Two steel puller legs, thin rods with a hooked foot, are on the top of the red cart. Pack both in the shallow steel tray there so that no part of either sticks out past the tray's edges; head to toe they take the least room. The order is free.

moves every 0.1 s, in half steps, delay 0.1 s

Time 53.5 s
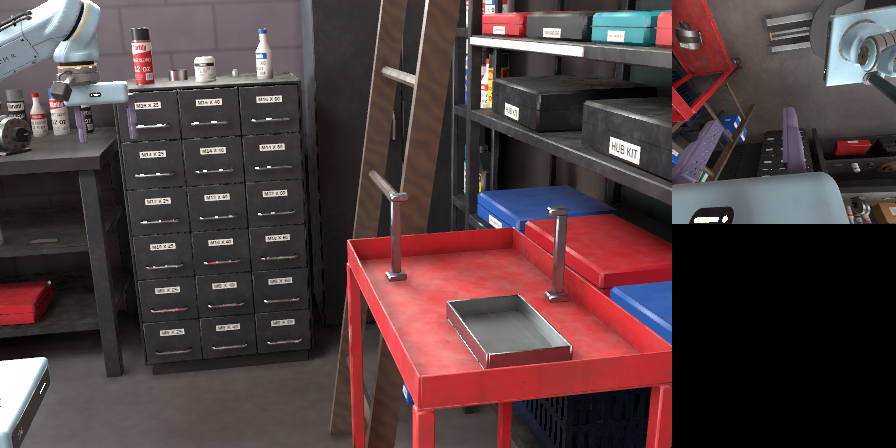C517 R387549562501600500403501477072e316538554

hold
B503500500
B510500500
B520500500
B530500500
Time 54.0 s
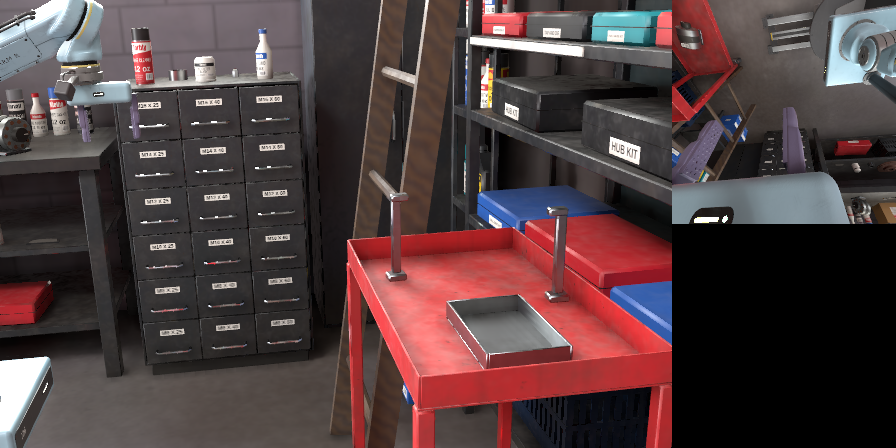C517 R390549562501600500403501477072e318538554

B539500500
B548499500
B555499500
B559500500
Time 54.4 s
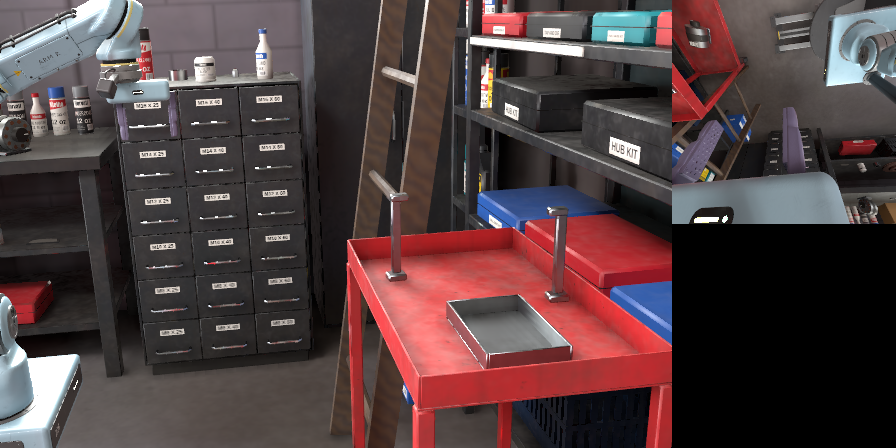C517 R408549564501600500403501477072e334538556

B563500500
B566500500
B566500500
B565499500
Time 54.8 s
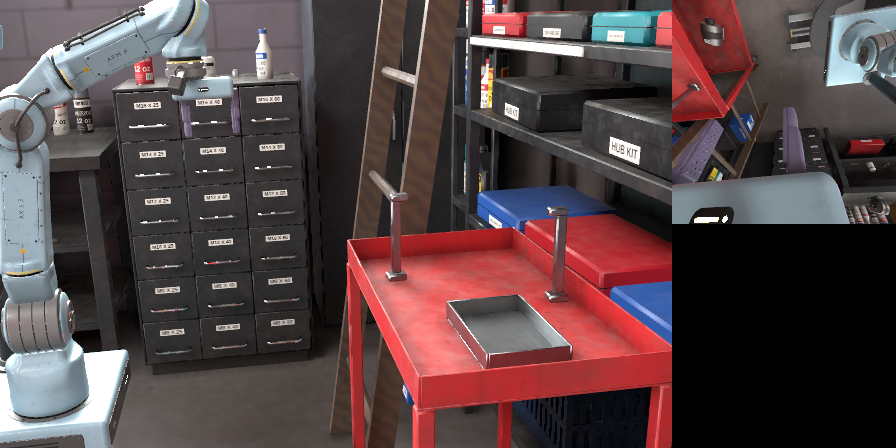C517 R435549568501600500403501477072e360538560

B562499500
B559500500
B554500500
B548500500
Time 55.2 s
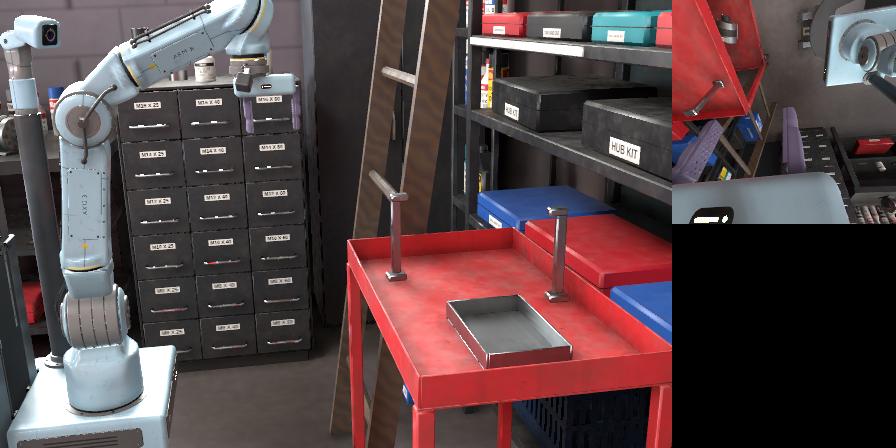C517 R462549572501600500403501477072e387538563

B538500500
B530499500
hold
hold
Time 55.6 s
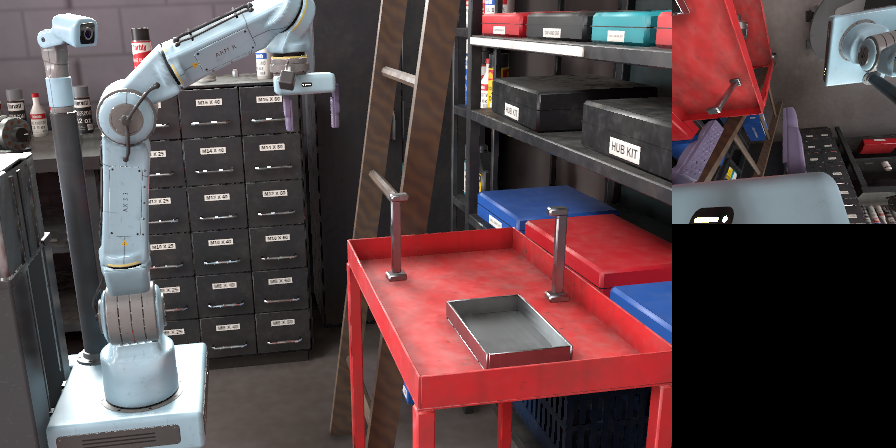C517 R477549574501600500403501477072e405538566

hold
hold
hold
R500500500500502500500
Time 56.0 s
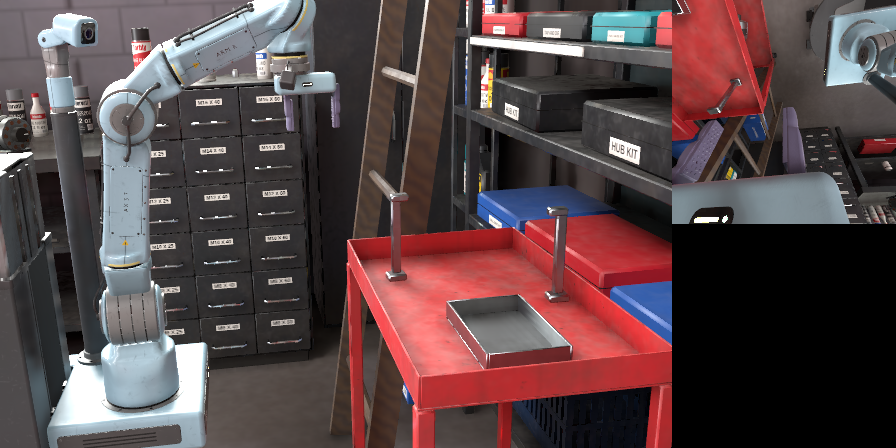C517 R476549574501600500403501477072e405538566

R500508500499508503500
R498516501498516505500
R499524503496528506500
R500530504495536509500
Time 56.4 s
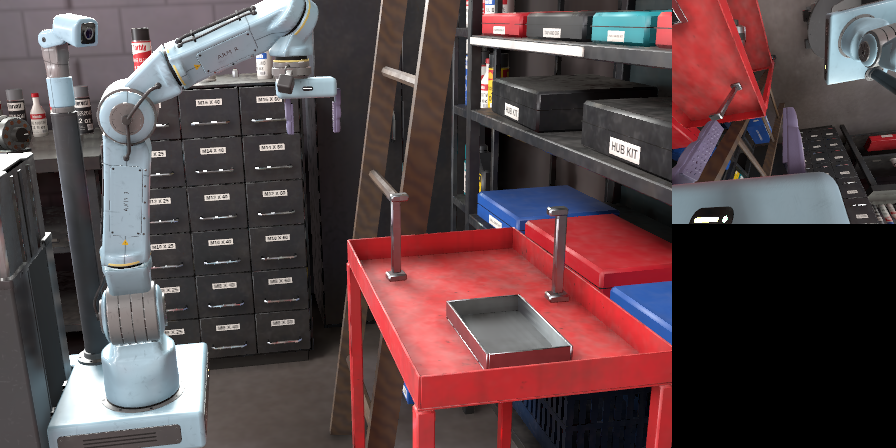C517 R476551574498600499401498486072e405537567

R502534506495538509500
R508536503497536508500
R510534502498538510500
R513532501499538509500
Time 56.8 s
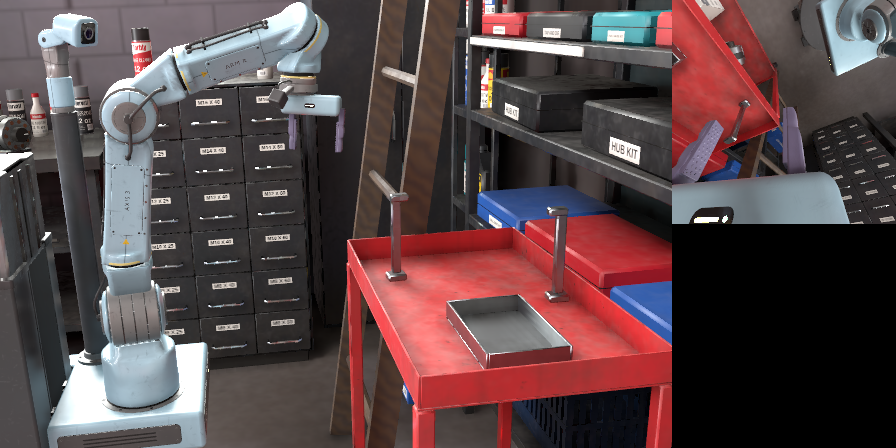C517 R477559575491600498401491514072e406537568

R516530502499538509500
R517528504499538509500
R520530502499538509500
R521528504499536509500
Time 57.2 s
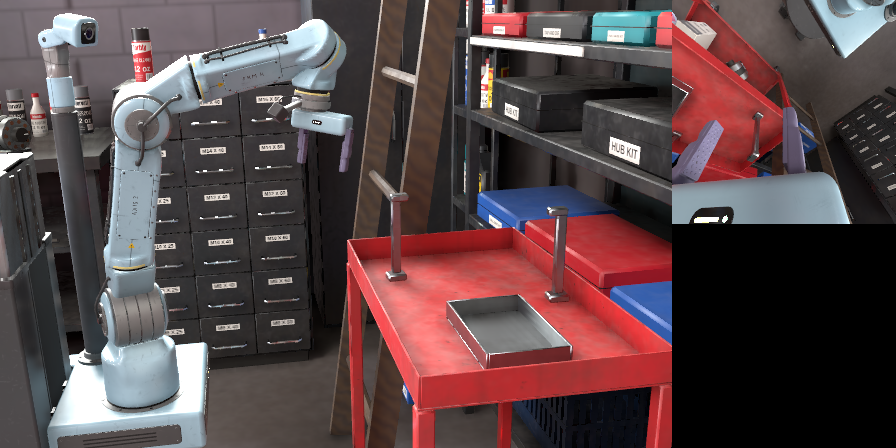C517 R481565575483599501411484542072e412539563

R525526503500536511500
R525524503502536510500
R525522503502536510500
R525522503503538512500
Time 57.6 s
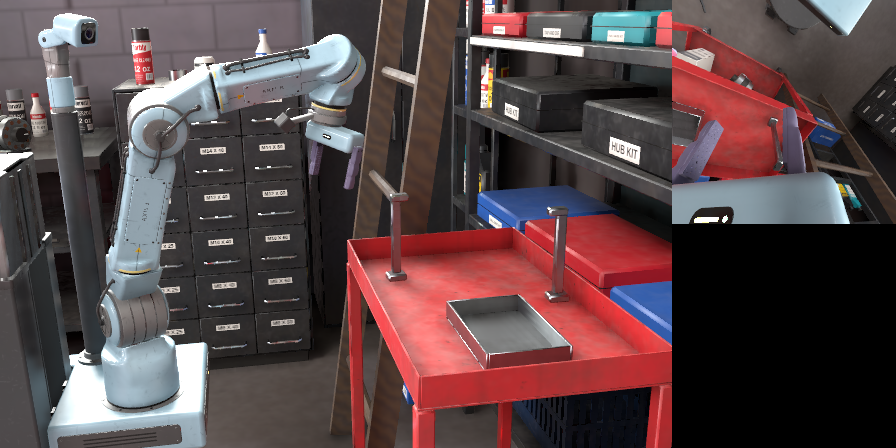C517 R486571576477597507427478565072e420542558

R528522504505538511500e539520475
R529520503505538511500
R529520503505536511500
R528520506505536513500
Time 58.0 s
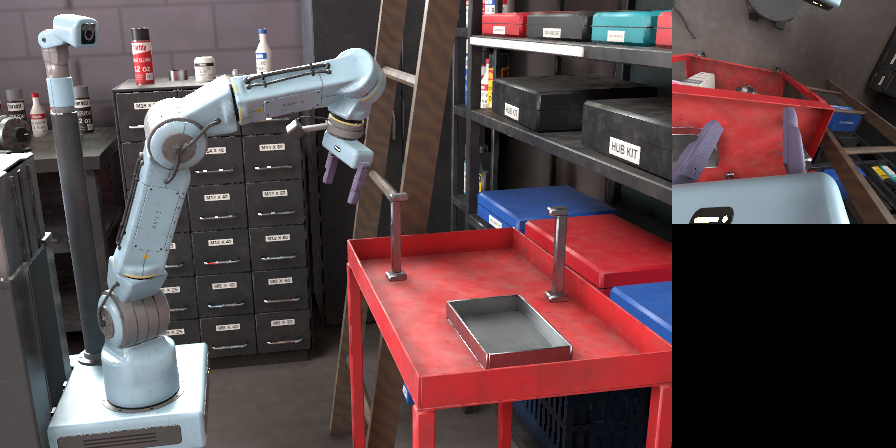C517 R492575577471594517451470582072e428546553

R529518503504536514500
R532516504504536514500
R531516507505536513500
R530516505506536515500
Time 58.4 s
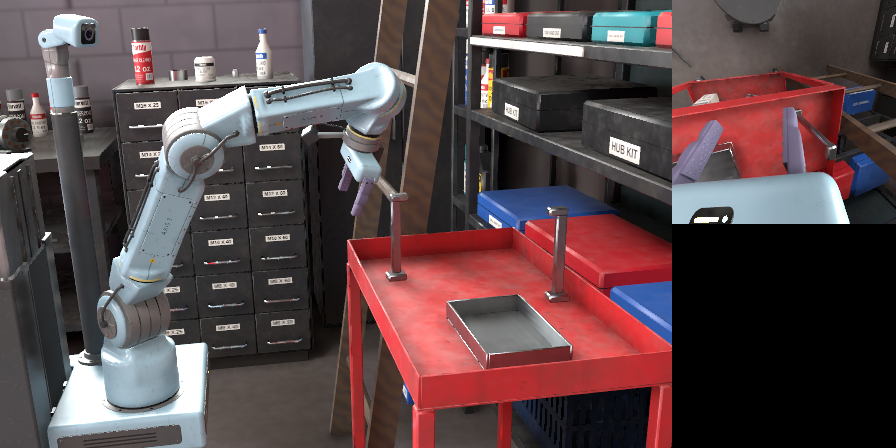C517 R499579578468590529478464591072e436550551

R530516505506534515500
R532516504506534515500
R530516505507534517500
R533516506507536517500
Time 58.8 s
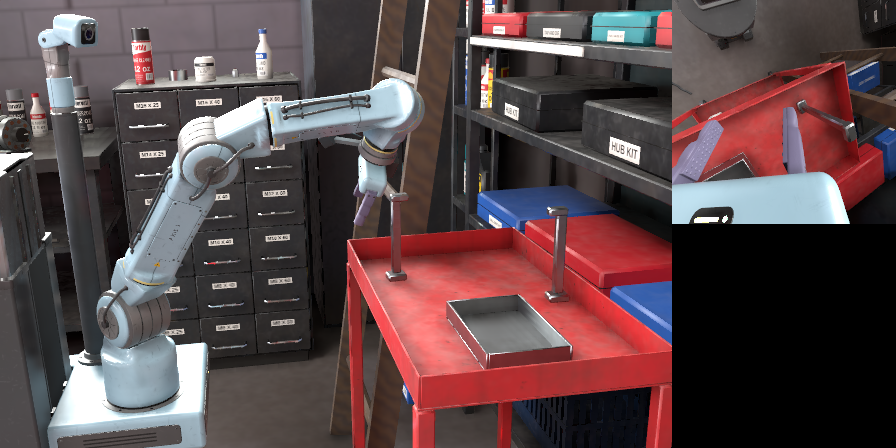C517 R505582579467585541507459591072e442554549

R533514506505534517500
R533514506505534517500
R534516508506534519500
R532514508506534519500
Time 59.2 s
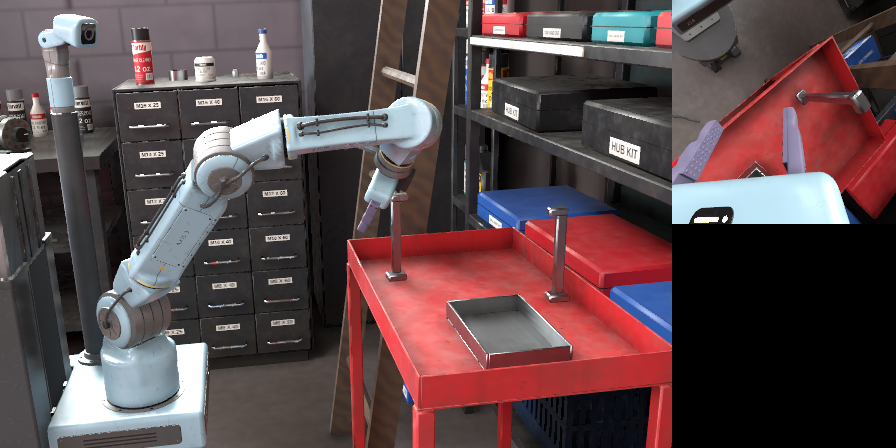C517 R513586580468578553535458583072e448558548

R534514508506532519500
R534512508506532519500
R534514508507532521500
R532514508505532522500
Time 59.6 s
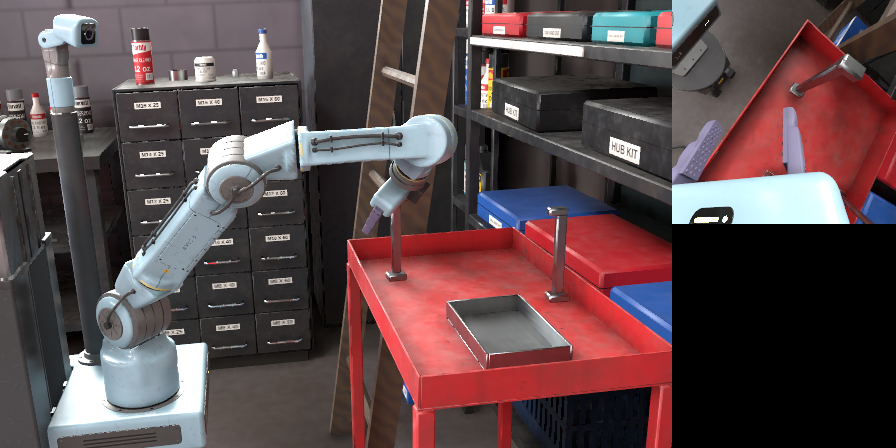C517 R520589582471571564560462570072e453562548

R532514509505532522500
R532514510503532523500
R532514510503532523500e517514499
R533516512503532523500
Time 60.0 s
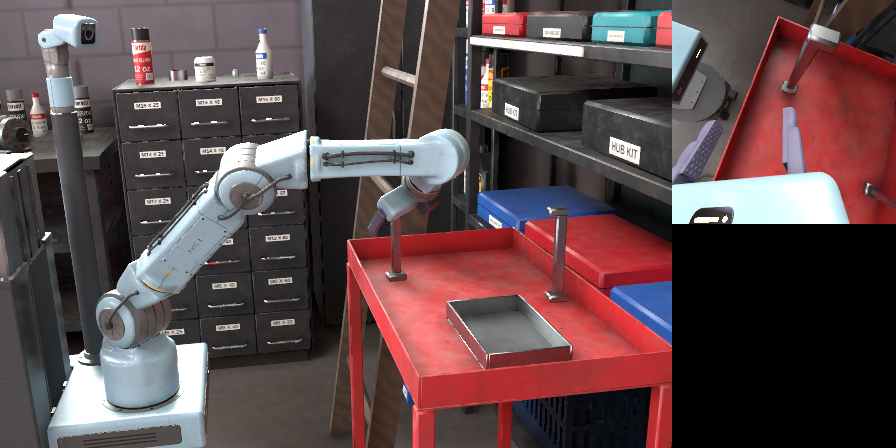C517 R527592584475565572581473552072e458566549

R532516510503532523500
R531514513503530523500
R530514514501530523500
R525514513501530523500
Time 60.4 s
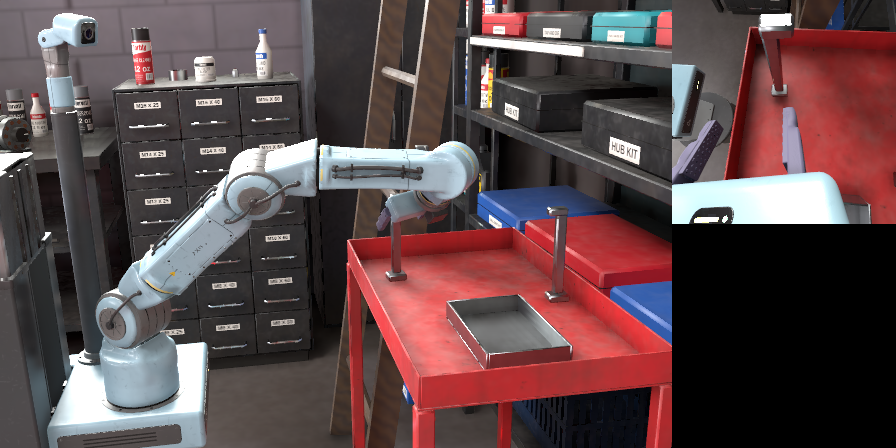C517 R534595587482559579594488531072e461568550

R517510510501524517500
R513506505498516512500
R507502501499508507500
hold
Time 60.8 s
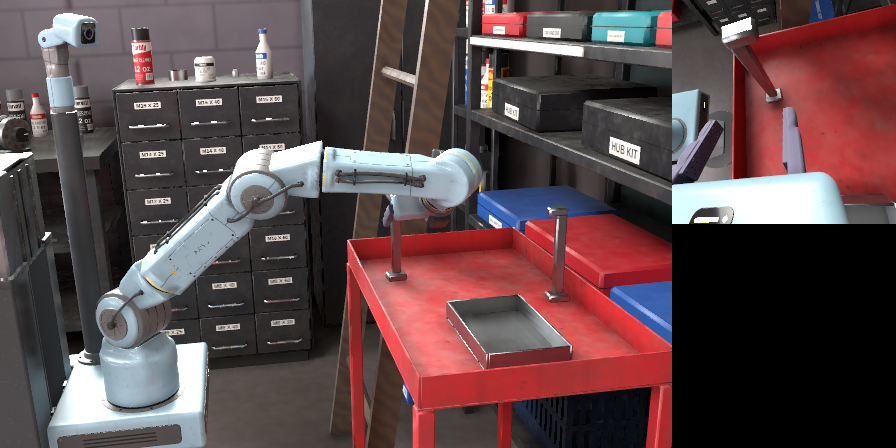C517 R537597588487558581599500516072e463569552

hold
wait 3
R498500501
hold
hold
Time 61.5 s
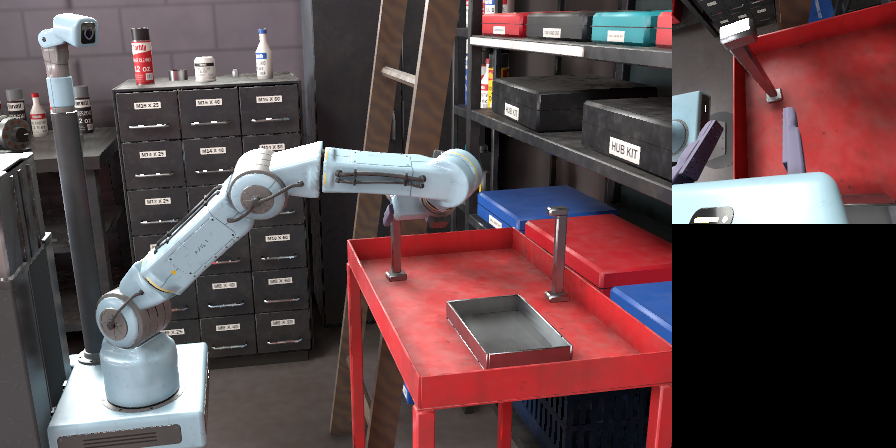C517 R537597588487558581599500516072e463569552

hold
R493508514
R483514533500498500500
R473522555
R469530567500496500476
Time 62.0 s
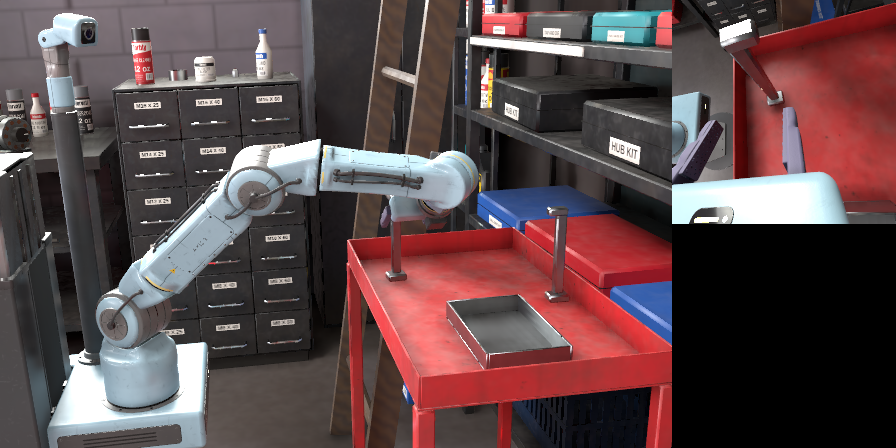C517 R536598592486558581599500516072e461567553

R467534568500496500500
R471532560500496500467
R475524545
R486518528500498500475
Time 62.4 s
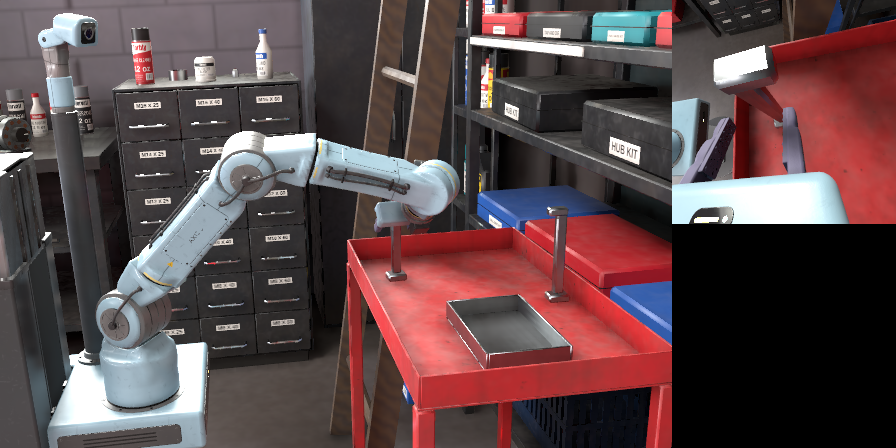C517 R529605606484557580598500519049e457561559

R489510511
R490502502
R493500499
hold
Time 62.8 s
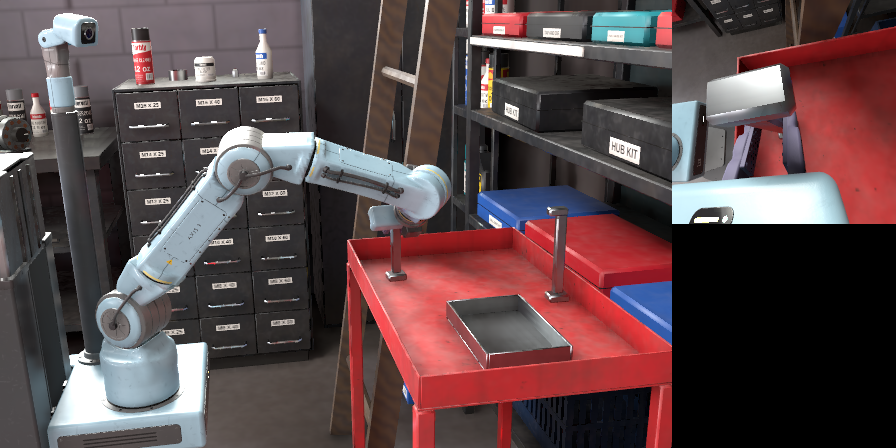C517 R526608609484557580598500520024e455560560

hold
R500500500500500500476
hold
hold
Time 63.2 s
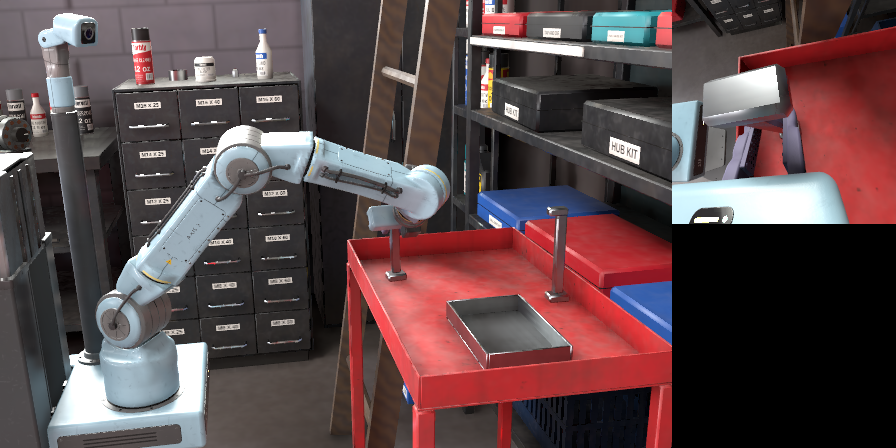C517 R526608609484557580598500520022e455560560

hold
hold
hold
R499484498492500497500
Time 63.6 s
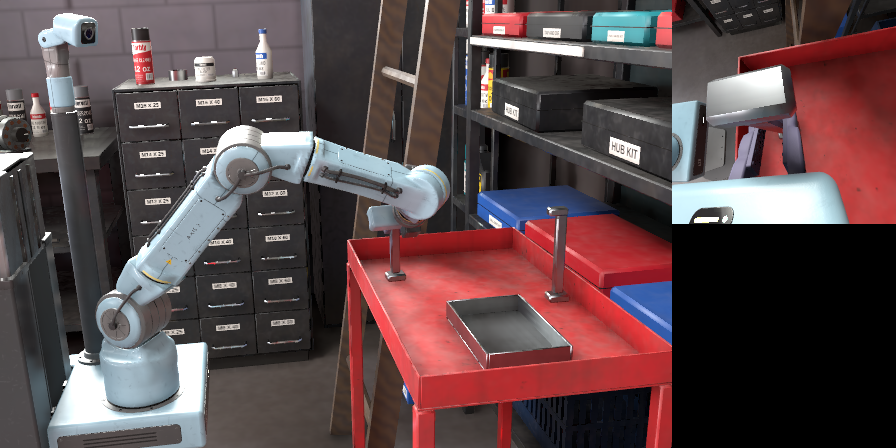C517 R526608609484557580598500520020e455560560

R501468493482500494500
R507450480473500492500
R514444462468502490500
R523448445464502487500
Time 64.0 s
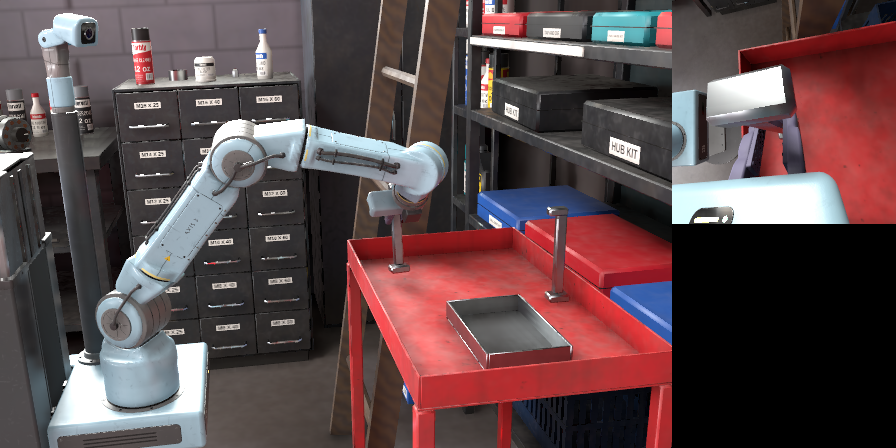C517 R527600606487570570598498520020e453557563

R531464433462502487500
R536482425463504489500
R536494420464504491500
R535504418462504492500
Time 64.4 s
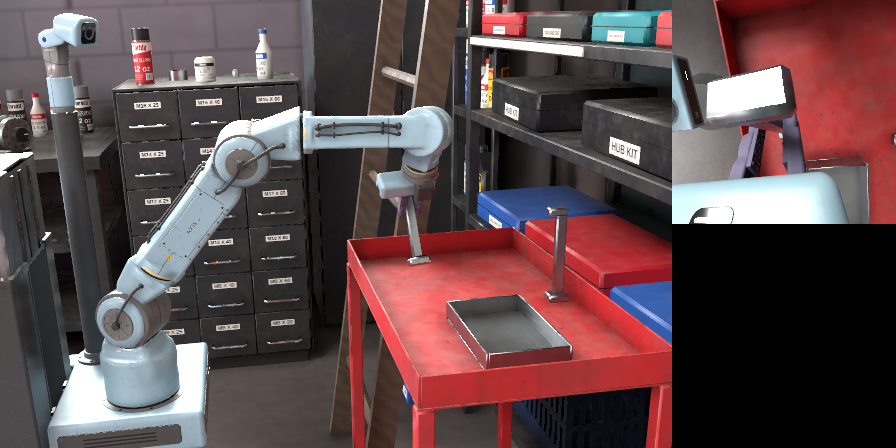C517 R533594592495587549598495519020e454558565

R536510420462504492500
R536514420461504490500
R536518420460504493500
R534522421461504495500
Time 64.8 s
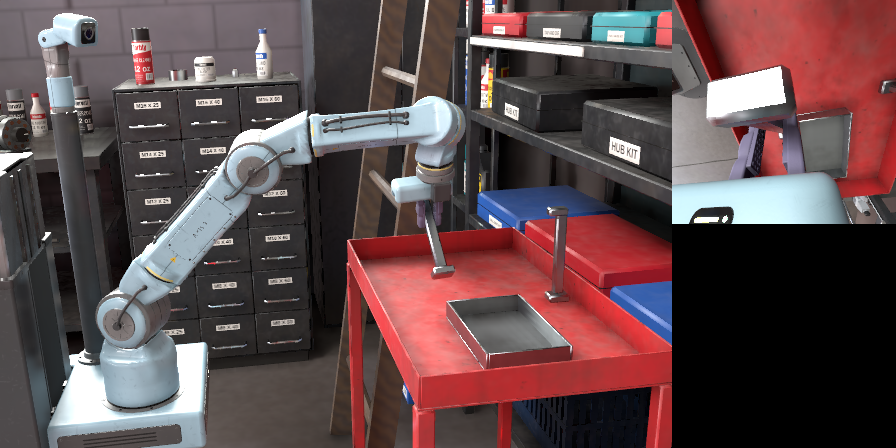C517 R541596574502597523598494517020e459562566

R534526421461504495500
R532528422461502495500
R531530424459502495500e523524499
R531534424460504497500
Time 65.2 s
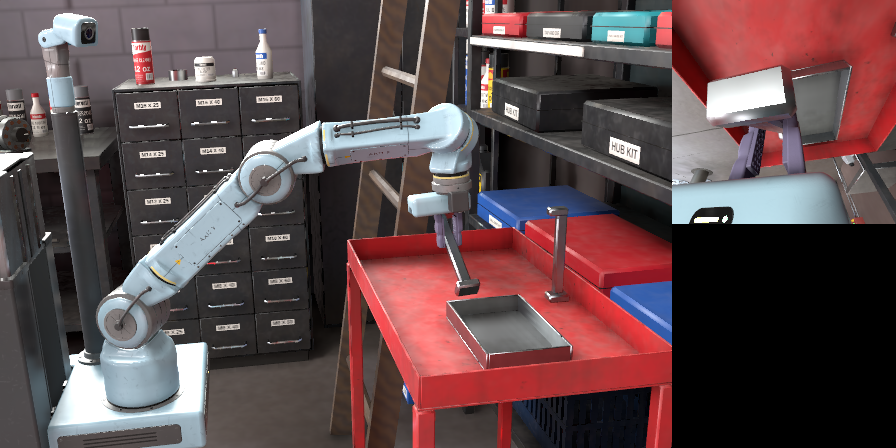C517 R548602558506600494599495516020e465567567

R532538426460504497500
R530542431460502497500
R526546437460502497500
R521550446462502496500
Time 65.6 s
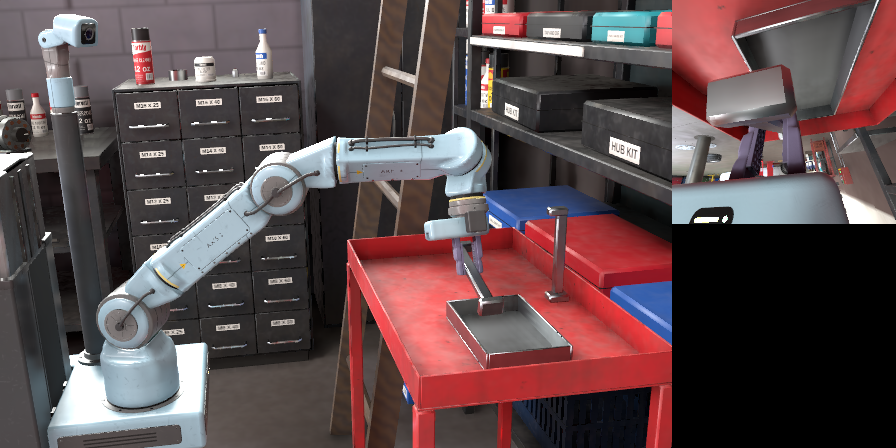C517 R555611542508593465599497515020e470572568

R517550456462502498500
R511540474470500500500
R505528487478500498500
R500512496488500498500
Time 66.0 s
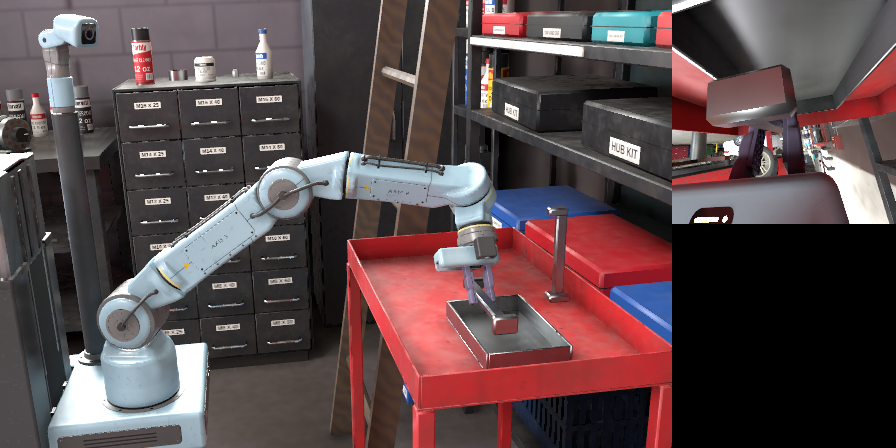C517 R558620534508582444599500514020e473575571

hold
hold
hold
R501516497496500502500
R501534497496500500500
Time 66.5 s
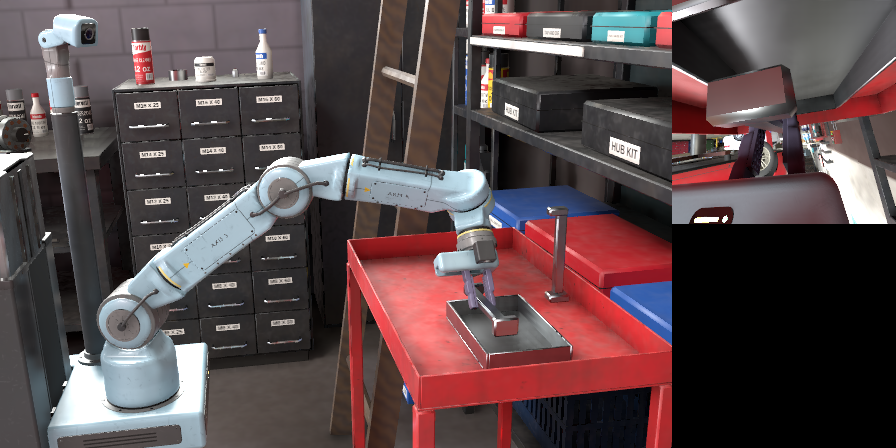C517 R558621534509580441599500514020e473575572

R502544499
R500536500
R500532500498500501500
R498524501
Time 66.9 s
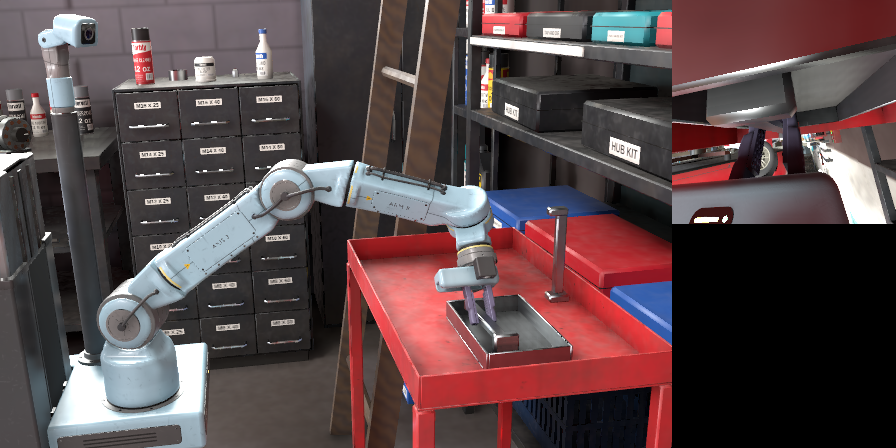C517 R559629533509579440599500514020e474577572

R498514501
R500510500500500500510
R502506499500500500506
R504506500500500500510
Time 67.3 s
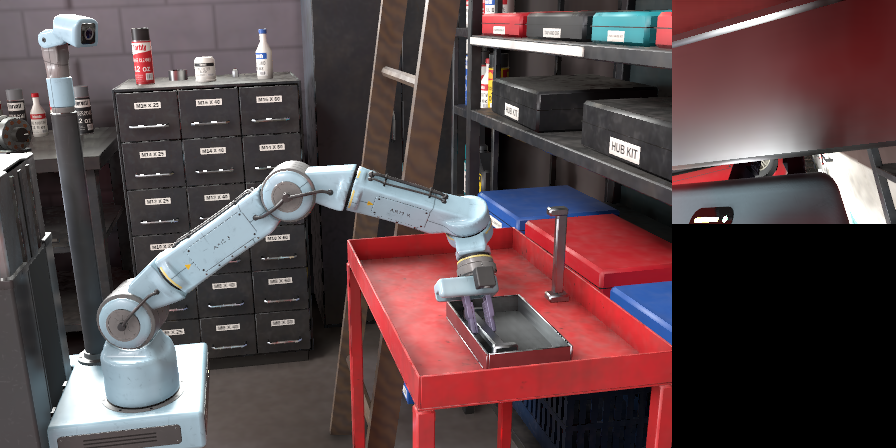C517 R558633533509579439599500514022e474577572

R507504501
R509504501
hold
hold
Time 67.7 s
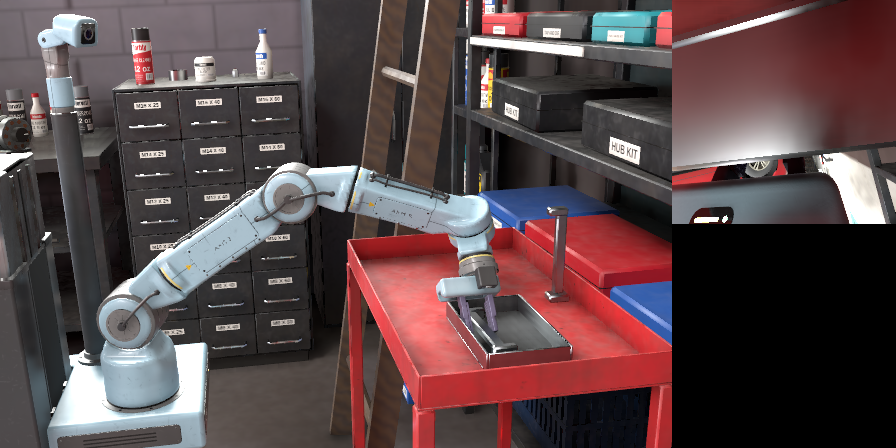C517 R559633534509579439599499514032e475578572

hold
R502496504
R500488506501498502500
R499474509499494507500
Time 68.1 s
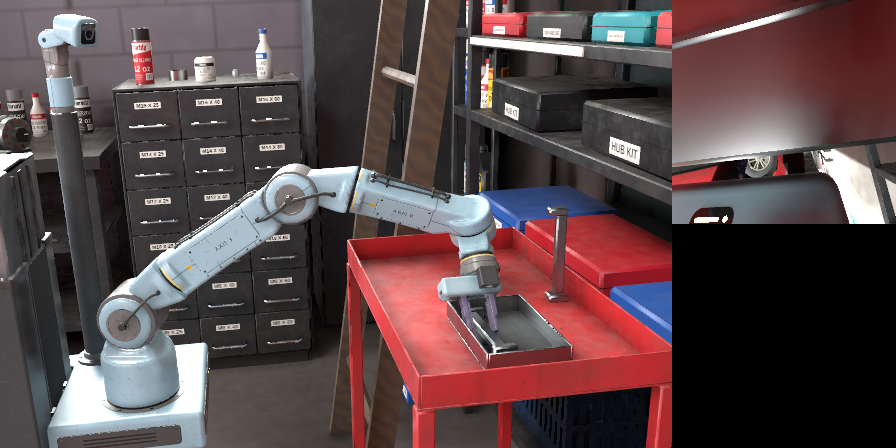C517 R560632534509579439599500514032e475579573

R498466510496488512500
R496464512492482518500
R498464510492478523500
R499478509495486515500
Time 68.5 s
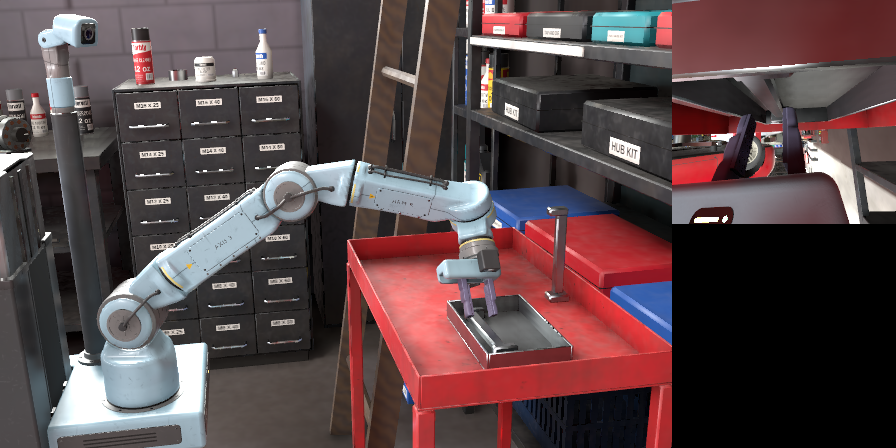C517 R559625536507578437596511524032e475578574

R500494504498496505500
R500500500
R499500498500500500500
R500498500499498503503
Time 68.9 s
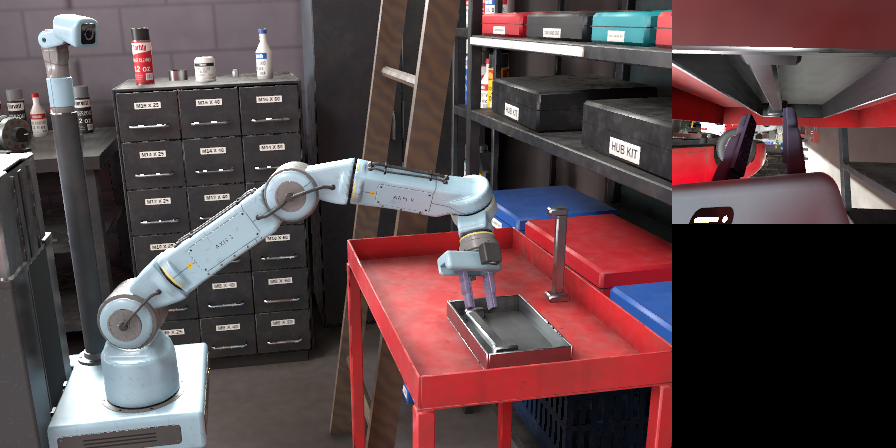C517 R559623537506577436595516528032e475578576

R500484506496488510500
R500470511493478520507
R499462513490474524500
R500464515488474524506
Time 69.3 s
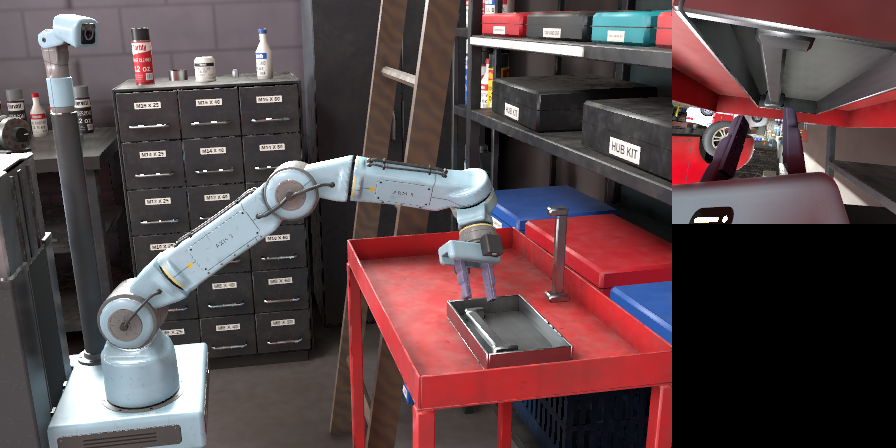C517 R559619539506575434589527538041e475578577

R500464515487474525500
R499464513487474525506
R500466515487474525500
R502464516487474525506
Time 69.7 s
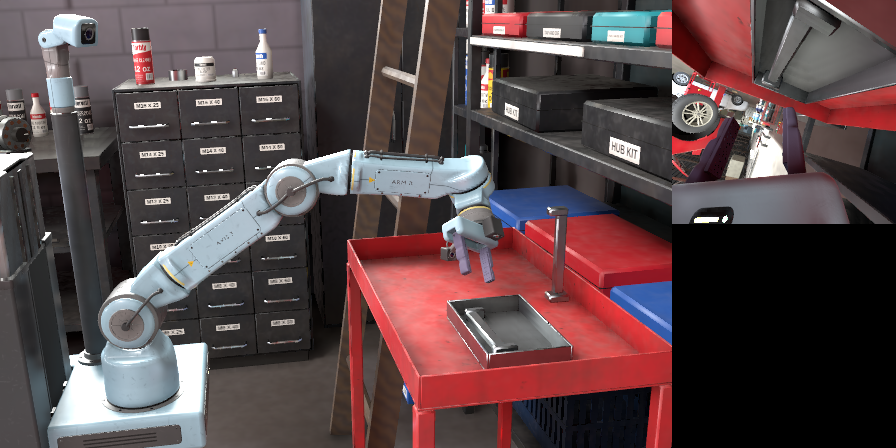C517 R559611542506570429573546551052e475577581

R503464518487474525500
R503466518486474523506
R501464517485474521500
R503464518486474523506
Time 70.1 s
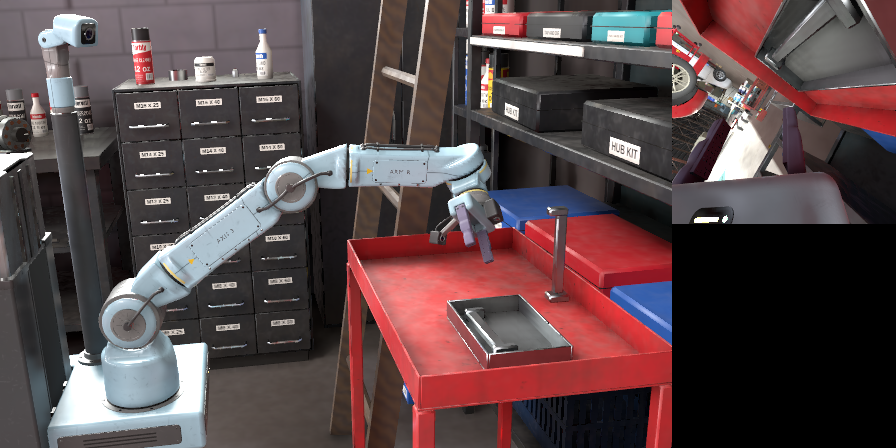C517 R560603546509563423552563558063e474577584

R504466520484474524500
R504466520484474524504
R503466523483476522500
R505466522483476522500e491490510
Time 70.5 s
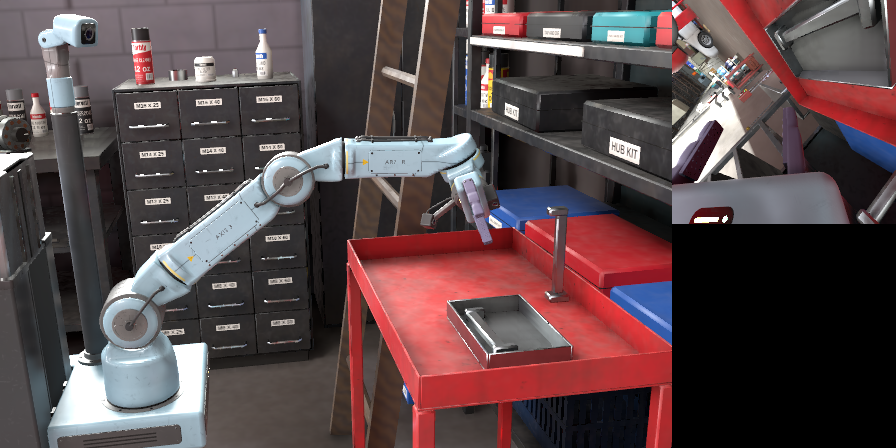C517 R560596550514556418527577557072e472575588

R506470524481476523500
R507470521481476523500
R509470527481476523500
R507470527481476523500
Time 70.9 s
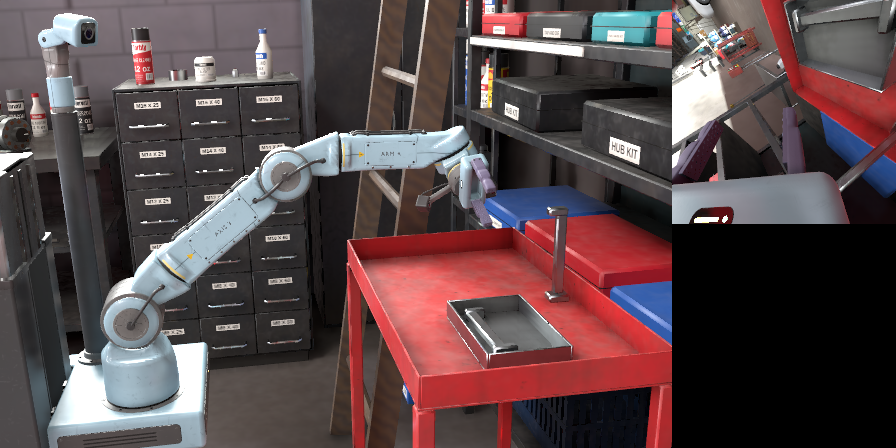C517 R561589555520547414503587549072e470573591

R507472527481476523500
R510474528481476523500
R510478530480478524500
R511480532480478524500
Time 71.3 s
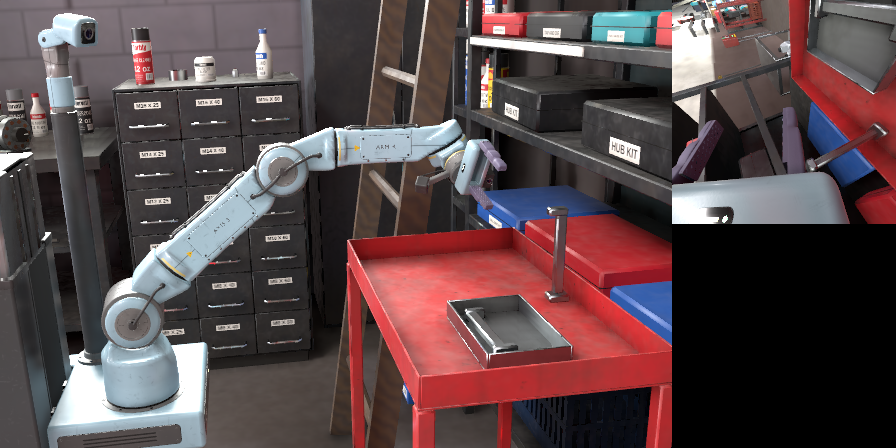C517 R563583561528539412479592534072e469572595

R512482534480478524500
R512486534480480524500
R515490535480480524500
R517494536480480526500
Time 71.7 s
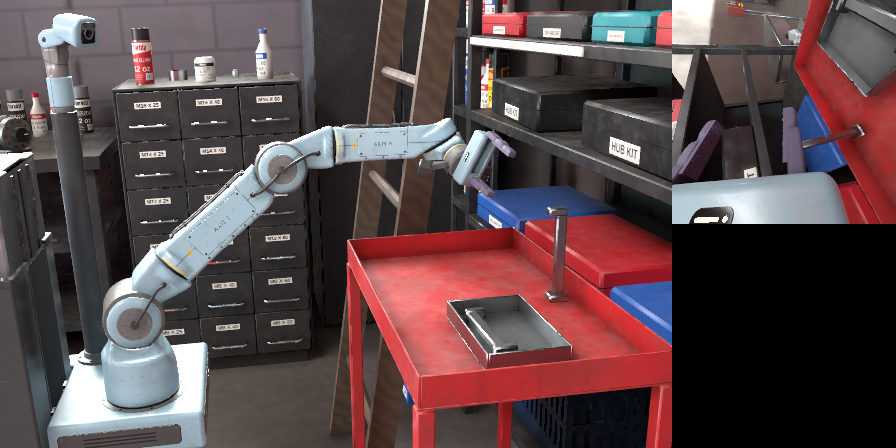C517 R566579569536531412459590515072e468572599

R517498536480480526500
R517504536478480526500
R518508534478480524500
R519514531480482526500
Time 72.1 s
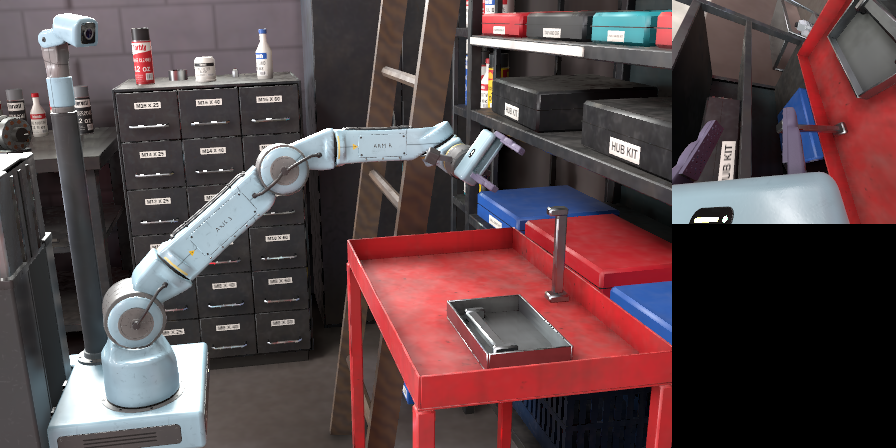C517 R570579576544525414441581494072e468573603

R518520527480482526500
R518524523478482526500
R517528521478482526500
R518532516481484527500
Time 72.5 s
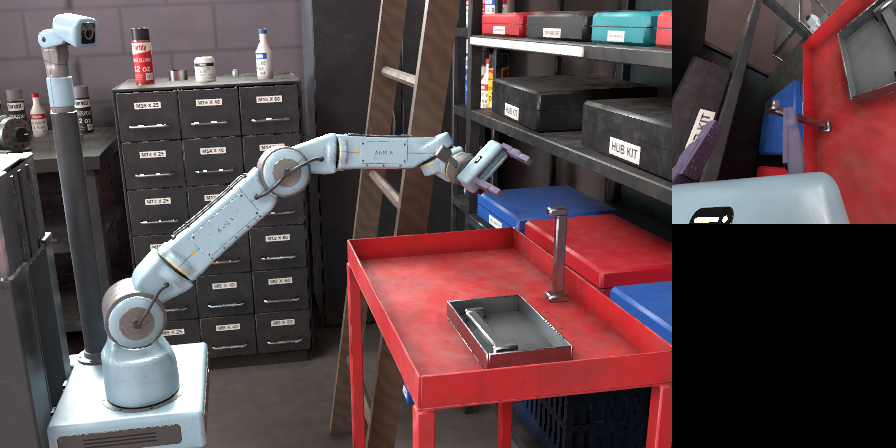C517 R574584582551521416429565473072e468575605

R517532510481484527500
R516536506479484528500
R513538501479484528500
R512536497482484529500
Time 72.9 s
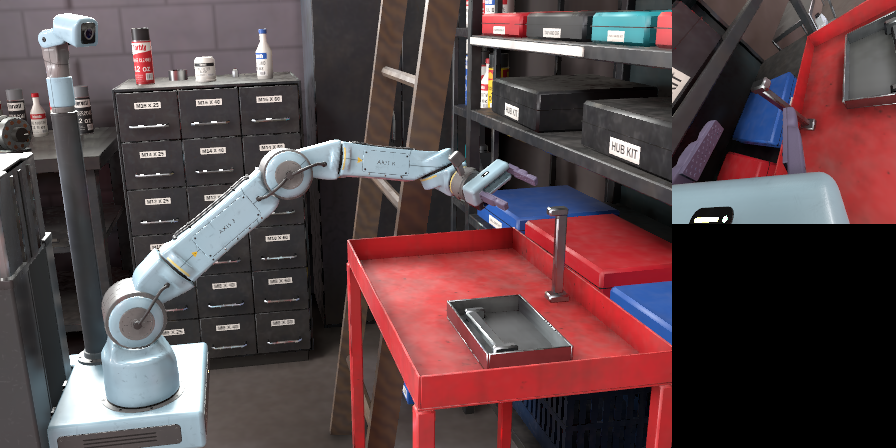C517 R577591584556520420422543456072e469576606

R511536491482484529500
R510536487482486529500e503498481
R506534484482486529500
R506526482482486529500
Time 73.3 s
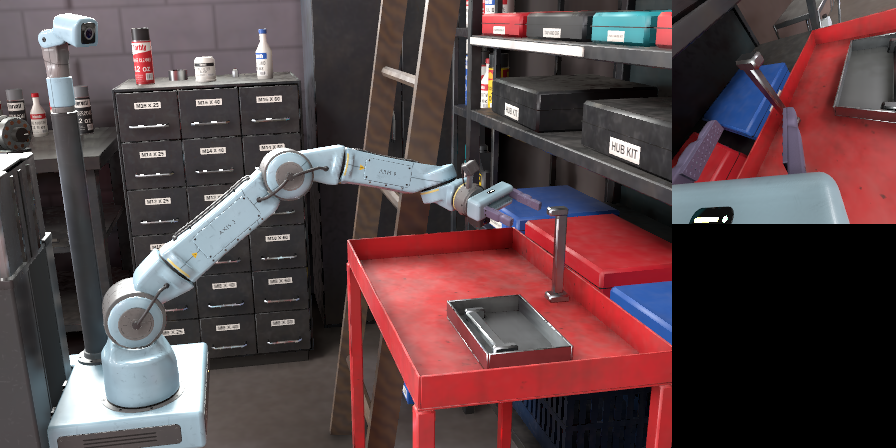C517 R579599582561522423420518442072e470576604

R504518488486490523500
R502514490492494516500
R501508497497496508500
hold
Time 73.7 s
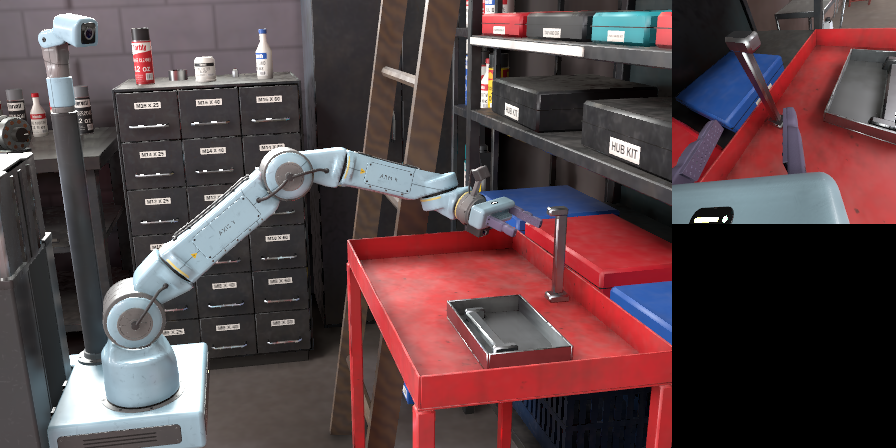C517 R580603579562524426423500436072e470575602

hold
R511508491500498500500
R528520478500496500500
R546534464500494500500
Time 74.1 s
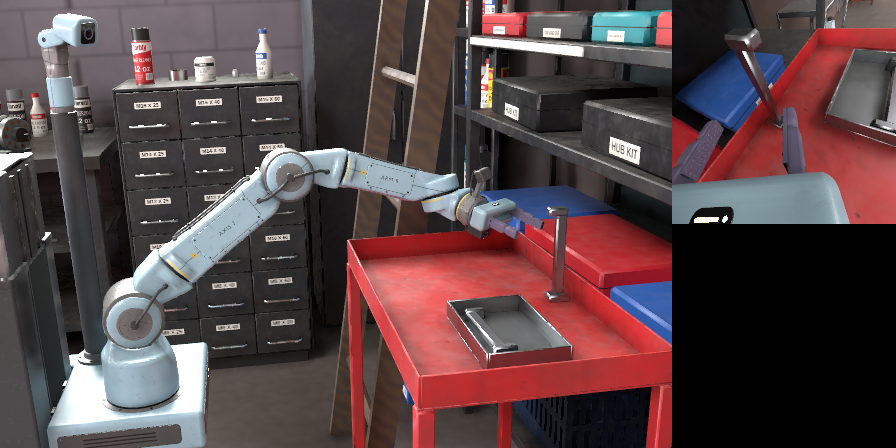C517 R582604578563524427424500435072e470576601

R557540455500492500480
R563538452500492500500
R559532458500492500471
R546522470500494500500
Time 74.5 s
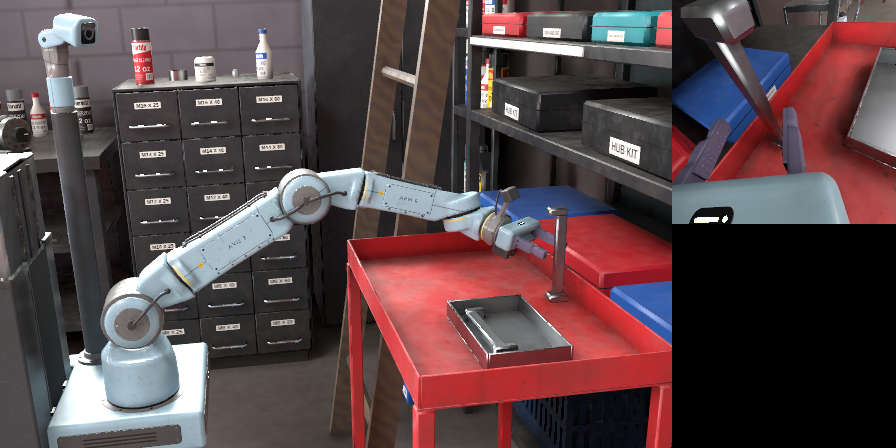C517 R594612569567524430428500431056e479586595

R531512481500494500479
R517504495
R510502502
hold
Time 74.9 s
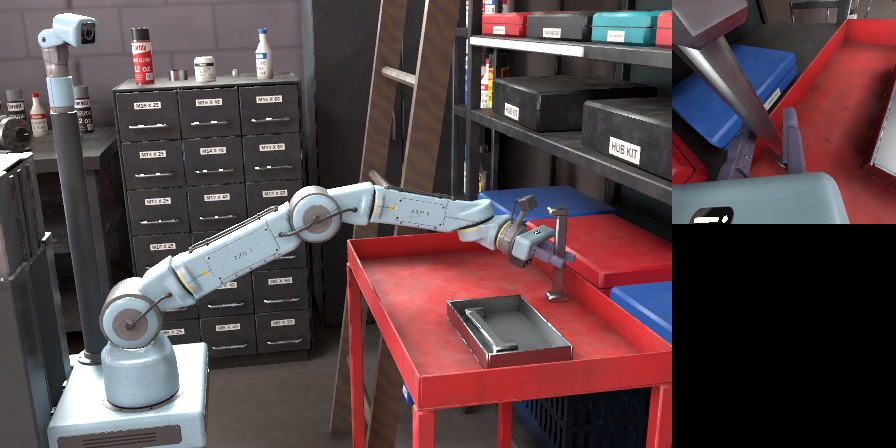C517 R600615566569525432430500429028e484594591

hold
hold
R501500502500500500472
hold
hold
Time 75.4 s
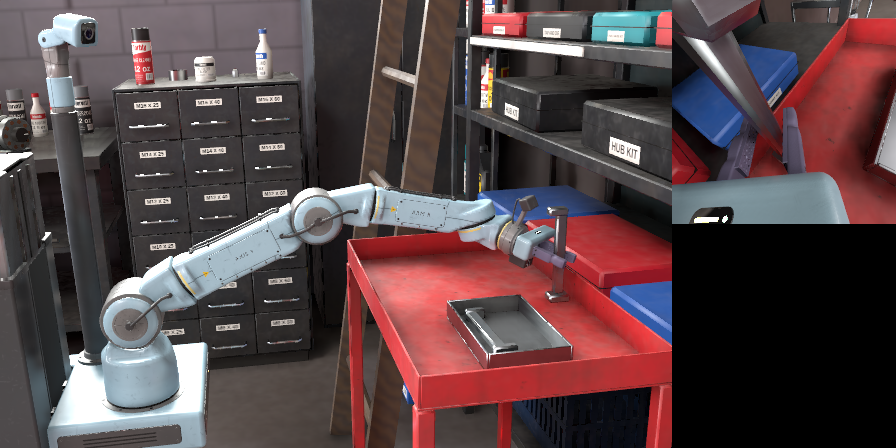C517 R600615566569525432430500429027e484595592

R500500500
R500500500500498500500
R504500500500484500500
R507500501500470500500
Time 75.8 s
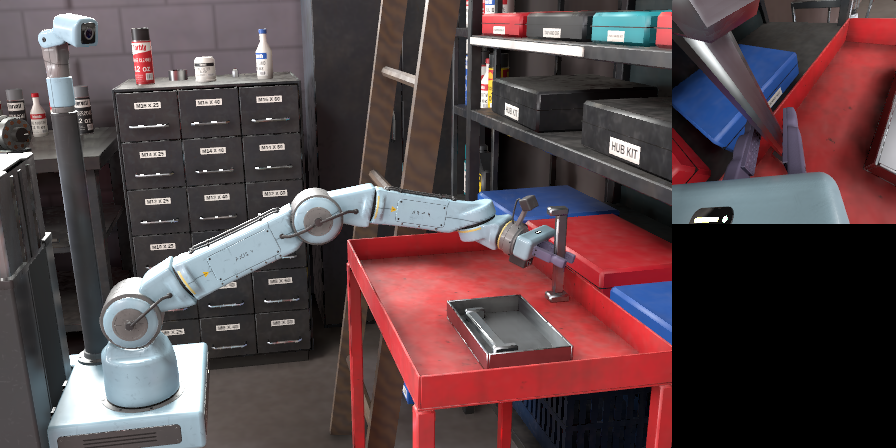C517 R600615566570524432430500428024e484595592

R504500500500462500500
R505500502500460500500
R505502502501460502500e479462459
R505502502501460502500
